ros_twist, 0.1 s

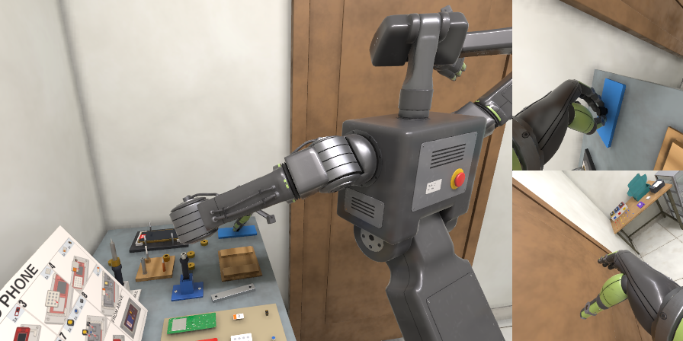R 216 -383 585, 82 -55 -14, -57 -80 -20, 96, tips 15 -12 123, 21 106 124, 4 106 125, -13 107 122, -28 104 102. L 513 217 29, 41 33 -85, -64 77 -1, 15, tips 16 -31 124, 24 -62 125, 6 -60 125, -10 -40 63, -21 -39 57. Base. Camera -399 636 578, 83 -46 -32, -49 -87 -2

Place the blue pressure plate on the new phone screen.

right_twist: {linear: {x: 0.000, y: 0.000, z: 0.000}, angular: {x: 0.00, y: 0.00, z: 0.00}}
right_gripper: {position: 0.096}
right_thumb: {thumb_x: 0.000, thumb_y: 0.000, thumb_z: 0.000}
right_index: {index_x: 0.000, index_y: 0.000, index_z: 0.000}
right_middle: {middle_x: 0.000, middle_y: 0.000, middle_z: 0.000}
right_ring: {ring_x: 0.000, ring_y: 0.000, ring_z: 0.000}
right_little: {little_x: 0.000, little_y: 0.000, little_z: 0.000}
left_twist: {linear: {x: 0.010, y: 0.025, z: 0.118}, angular: {x: 0.00, y: 0.00, z: 0.00}}
left_gripper: {position: 0.001}
left_thumb: {thumb_x: 0.000, thumb_y: 0.000, thumb_z: 0.000}
left_index: {index_x: 0.001, index_y: 0.011, index_z: -0.011}
left_middle: {middle_x: 0.000, middle_y: 0.000, middle_z: 0.000}
left_ring: {ring_x: 0.000, ring_y: 0.000, ring_z: 0.000}
left_little: {little_x: 0.000, little_y: 0.000, little_z: 0.000}
cmd_vel: {linear: {x: 0.000, y: 0.000}, angular: {z: 0.00}}
